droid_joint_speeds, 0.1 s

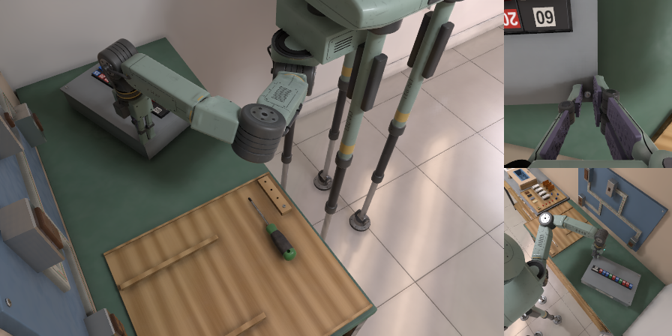R joints -45 109 77 112 68 94 94, 644 -106 95, 0 0 -100, -29 96 0, 15. Torso joints 560. Base. Camera 792 680 923, -32 -51 -80, -84 54 -1

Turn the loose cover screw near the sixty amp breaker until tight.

[0.04, -0.06, -0.04, -0.01, 0.06, 0.05, -2.19, 0.88, -0.002, 0.000, 0.000, 0.00]
